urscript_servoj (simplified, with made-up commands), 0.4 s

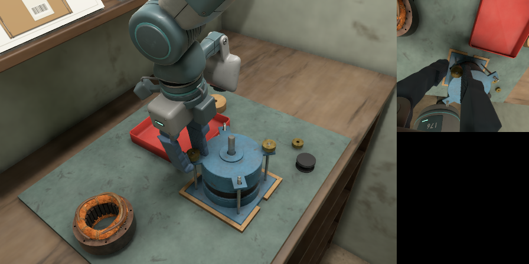R joints 20 36 98 -11 47 -170, 557 -224 121, -5 -13 -99, -38 -92 14, 31. Torso joints 248. Camera 412 180 545, 25 -70 -66, -96 -28 -6
servoj([0.3420, 0.6295, 1.7032, -0.1871, 0.8205, -2.9623])
rq_move(168)
set_torso([0.248])

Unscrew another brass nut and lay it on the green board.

servoj([0.3476, 0.6450, 1.6710, -0.1546, 0.8943, -2.5164])
